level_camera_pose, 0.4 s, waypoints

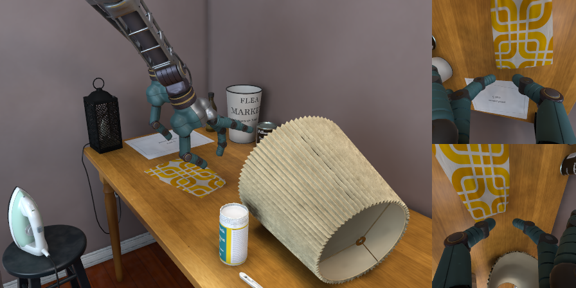R -19 532 1181, 34 91 24, 76 -42 50, 45, tips 0 -38 232, 37 165 206, 0 36 235, -37 164 207. L -165 521 1412, 18 97 13, -82 22 -53, 44, tips 0 37 232, 37 -164 207, 0 -35 235, -37 -154 216. Camera 662, 0 38 92, 100 0 0
R495633545534591524576458550045t500500500i500500500m500500500r500500500 L459630603518597513418522447044t500500500i500500500m500500500r500500500

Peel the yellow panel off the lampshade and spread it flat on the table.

R484616536534591522577460550070t500487500m500512500 L446613596517598511418521446070t500514500m500487500r500491492
